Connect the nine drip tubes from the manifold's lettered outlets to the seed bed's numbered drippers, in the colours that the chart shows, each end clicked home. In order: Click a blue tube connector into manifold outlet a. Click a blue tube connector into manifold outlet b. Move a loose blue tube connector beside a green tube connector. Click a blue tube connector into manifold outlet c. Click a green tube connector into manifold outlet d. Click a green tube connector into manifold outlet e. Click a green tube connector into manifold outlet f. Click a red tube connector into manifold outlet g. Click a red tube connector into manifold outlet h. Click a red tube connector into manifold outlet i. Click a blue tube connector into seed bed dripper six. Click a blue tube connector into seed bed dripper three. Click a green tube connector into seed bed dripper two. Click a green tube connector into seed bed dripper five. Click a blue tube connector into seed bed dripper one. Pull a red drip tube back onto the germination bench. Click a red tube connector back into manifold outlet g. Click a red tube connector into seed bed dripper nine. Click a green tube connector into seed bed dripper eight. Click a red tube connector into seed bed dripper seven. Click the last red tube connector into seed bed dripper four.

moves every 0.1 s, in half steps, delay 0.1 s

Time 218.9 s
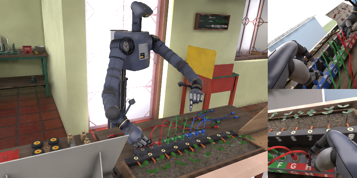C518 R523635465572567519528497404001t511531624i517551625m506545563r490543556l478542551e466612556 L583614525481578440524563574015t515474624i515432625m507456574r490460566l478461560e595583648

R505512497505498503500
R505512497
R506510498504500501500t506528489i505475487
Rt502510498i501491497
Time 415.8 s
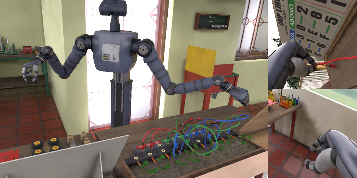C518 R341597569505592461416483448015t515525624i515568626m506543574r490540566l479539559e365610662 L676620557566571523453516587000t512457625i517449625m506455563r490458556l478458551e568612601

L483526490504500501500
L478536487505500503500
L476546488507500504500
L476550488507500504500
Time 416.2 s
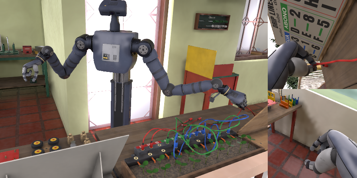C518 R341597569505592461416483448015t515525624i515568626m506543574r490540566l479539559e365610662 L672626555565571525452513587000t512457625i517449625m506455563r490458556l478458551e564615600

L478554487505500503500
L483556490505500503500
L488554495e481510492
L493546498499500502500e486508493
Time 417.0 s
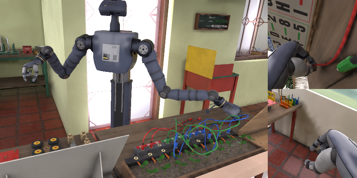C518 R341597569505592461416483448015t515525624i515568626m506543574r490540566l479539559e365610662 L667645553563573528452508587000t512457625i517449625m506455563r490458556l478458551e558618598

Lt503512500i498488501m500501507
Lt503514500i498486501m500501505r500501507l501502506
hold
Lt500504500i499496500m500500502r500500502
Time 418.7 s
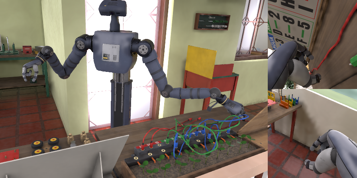C518 R341597569505592461416483448015t515525624i515568626m506543574r490540566l479539559e365610662 L672640555563572528452508587027t515482624i515425625m507456574r490459566l479461560e562616600

hold
L500500500
hold
hold
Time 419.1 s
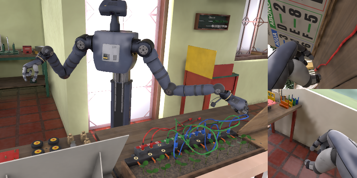C518 R341597569505592461416483448015t515525624i515568626m506543574r490540566l479539559e365610662 L676635557562573528452507587027t515482624i515425625m507456574r490459566l479461560e567613601

hold
L511498503500504500500t500495500i500504500
L523498508499506498500
L538498513501506498500t500495500i500504500
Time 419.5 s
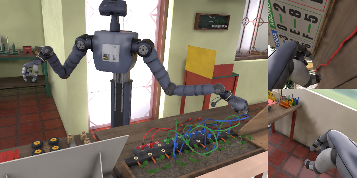C518 R341597569505592461416483448015t515525624i515568626m506543574r490540566l479539559e365610662 L677635557563573527453507588025t515481624i515425625m507456574r490459566l479461560e567613601

L552498515501508498500t500496500i500504500
L564500514501508498500t500499500i500502500
L572504514501508496500t501494499i501506499m500500498r500500498l500500499
L573504512501510496500t500499500i500501500m499500500r499500500l501500500
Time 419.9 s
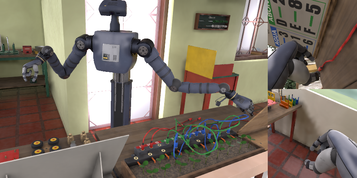C518 R341597569505592461416483448015t515525624i515568626m506543574r490540566l479539559e365610662 L688635560565571525458507591018t515476624i515430625m507456574r490459566l479461560e576605604

L569506511501510498500t500496499i500505499m500500499r500500499l500500499
L552506507499506498500t500501500i500499500m500500501r500500501l500500501
L535504505499504498500t500496499i500504499m500500499r500500499l500500499
L530504504501506498500t500500501i500499500m500500501r500500501l500500501
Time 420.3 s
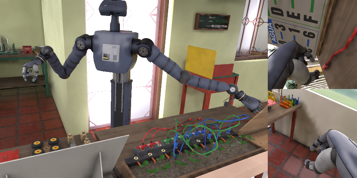C518 R341597570505592461416483448015t515525624i515568626m506543574r490540566l479539559e365610662 L703636562568570521464508593012t515473624i516434625m506457573r490460565l479461559e589590601

L521504503t500496500i500504500m500500499r500500499l500500499e533418452
Lt501493499i501507499m500500497r500500497l501500497e517452471
Lt500503501i499498501m500500501r500500501l501500500
Lt500505501i499495501r500500502
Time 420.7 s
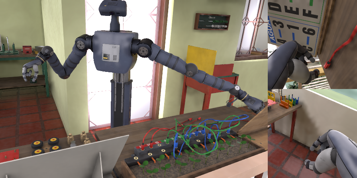C518 R341597569505592461416483448015t515525624i515568626m506543574r490540566l479539559e365610662 L707637563570569520466508594007t515469624i516437624m506457572r490460564l479461558e595576593

Lm500500502r500500502l500500502
Lm500500501
R500502500 Le497510505
R500506500 Le493528514
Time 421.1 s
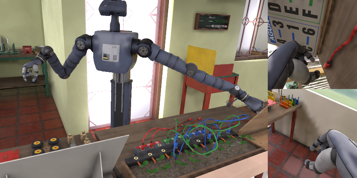C518 R341597569505592461416483448015t515525624i515568626m506543574r490540566l479539559e365610662 L707637563570569520466507594014t515474625i515432625m506457574r490460566l479461559e595576593

R500510500 Le492536519
R500514500 Le492534517
R500516500e500516500 L500498500e494532516
R500518500e500518500 Le496532516
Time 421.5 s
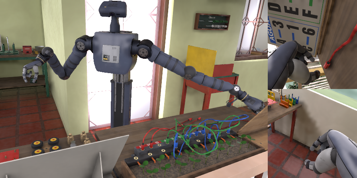C518 R341599569505592461416483448015t515525624i515568626m506543574r490540566l479539559e365612662 L707637563569569520466507594014t515474625i515432625m506457574r490460566l479461559e594583596

R500520500e500520500 Le496530516
R498520501e500520500 Le497528513
R498520501e500520500 Le497528513
R500520500e500520500 Le499526511
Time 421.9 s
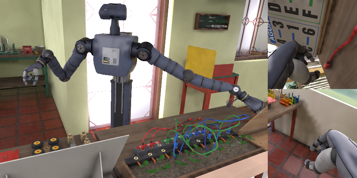C518 R341603569505592461416483448015t515525624i515568626m506543574r490540566l479539559e365616662 L707637563570569520466507594014t515474625i515432625m506457574r490460566l479461559e593589599

R500520500e500520500 Le498522509
R500516500e500516500 Le500518508
R500514500e500514500
R500510500e500512500 L500500500
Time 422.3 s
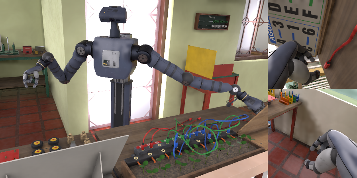C518 R341608569505592461416483448015t515525624i515568626m506543574r490540566l479539559e365620662 L707637563569569520466507594014t515474625i515432625m506457574r490460566l479461559e593594601

R500508500e500508500
hold
hold
L506506500499504498500
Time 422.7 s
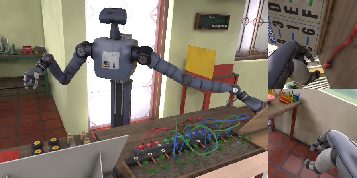C518 R341609569505592461416483448015t515525624i515568626m506543574r490540566l479539559e365622662 L707637563569569520466507594014t515474625i515432625m506457574r490460566l479461559e593596602

L511512501
L509508502
hold
hold
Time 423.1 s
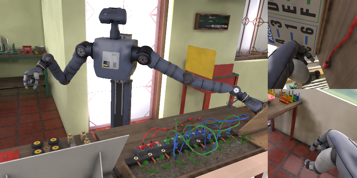C518 R341609569505592461416483448015t515525624i515568626m506543574r490540566l479539559e365622662 L708639563570569518468508594014t515474625i515432625m506457574r490460566l479461559e594593599

hold
L500520500502502499500
L501538502
L498528501500500500500
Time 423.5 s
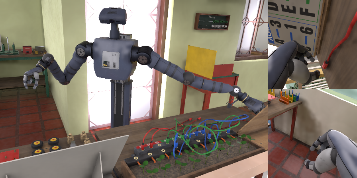C518 R341609570505592461416483448015t515525624i515568626m506543574r490540566l479539559e365622662 L709641563571568518469507595014t515474625i515432625m506457574r490460566l479461559e594592598

hold
hold
hold
hold
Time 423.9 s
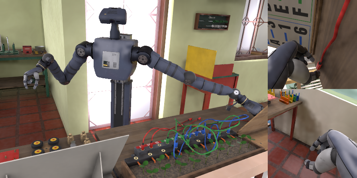C518 R341609569505592461416483448015t515525624i515568626m506543574r490540566l479539559e365622662 L708644563571568518469507595014t515474625i515432625m506457574r490460566l479461559e595591596

R500506500 Le499508504
R500514500e500514500 L500498500e497524513
R500524500e500524500 L501498502e497536519
R500530500e499530498 Le497540519
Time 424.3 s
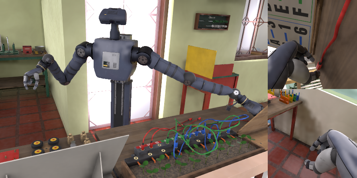C518 R341611569505592461416483448015t515525624i515568626m506543574r490540566l479539559e365624662 L708644563571569518469507595014t515474625i515432625m506457574r490460566l479461559e594593597

R500532500e499534498 Le499542519
R500532500e498534499 L500500500e500538516
R500530500e498530501 Le502532514
R498524501e500526500 L500500500e501526510
